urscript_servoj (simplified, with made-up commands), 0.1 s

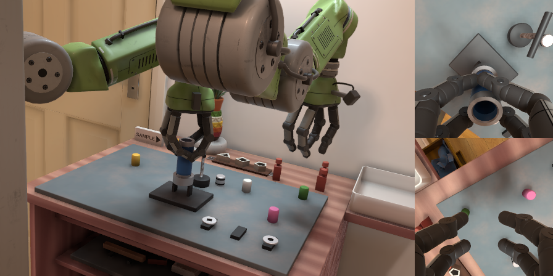R joints 3 10 51 48 54 -140 -102, 573 -222 150, 0 0 -100, -89 45 0, 33, tips 18 -25 147, 18 25 147, -18 25 147, -18 -25 147. L joints -28 -7 54 63 56 -142 -144, 457 -2 114, 0 -1 -100, 68 -74 1, 0, tips 22 0 140, 18 -12 146, -18 1 140, -18 9 145. Torso joints 814. Base. Camera -316 -377 429, 87 37 -31, 42 -90 10
right: servoj([0.0505, 0.1806, 0.8815, 0.8436, 0.9506, -2.4507, -1.7754])
right: rq_move(187)
right: set_thumb([0.018, -0.025, 0.147])
right: set_index([0.018, 0.025, 0.147])
right: set_middle([-0.018, 0.025, 0.147])
right: set_ring([-0.018, -0.025, 0.147])
left: servoj([-0.4819, -0.1184, 0.9344, 1.1047, 0.9718, -2.4757, -2.5196])
left: rq_move(255)
left: set_thumb([0.022, 0.000, 0.140])
left: set_index([0.018, -0.012, 0.146])
left: set_middle([-0.018, 0.001, 0.140])
left: set_ring([-0.018, 0.009, 0.145])
set_torso([0.814])
set_base([0.000, 0.000, 0.0000])

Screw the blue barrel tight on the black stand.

right: servoj([0.0512, 0.1901, 0.8753, 0.8375, 0.9492, -2.4483, -1.7777])
right: rq_move(188)
right: set_thumb([0.018, -0.024, 0.146])
right: set_ring([-0.018, -0.024, 0.147])
left: servoj([-0.4828, -0.1035, 0.8960, 1.1068, 0.9516, -2.4484, -2.5643])
left: set_thumb([0.018, -0.003, 0.139])
left: set_index([0.018, 0.012, 0.134])
left: set_middle([-0.018, 0.012, 0.134])
left: set_ring([-0.018, -0.013, 0.134])
